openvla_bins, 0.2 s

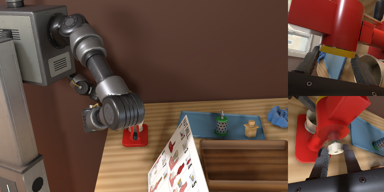R -52 110 1319, 46 16 87, 73 -63 -27, 30. L -49 59 1446, 89 34 -31, -22 90 38, 64. Base. Camera 769, -4 -92 -40

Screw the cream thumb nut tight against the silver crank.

129 127 128 127 104 186 0 128 128 128 128 128 128 125 128 128 128
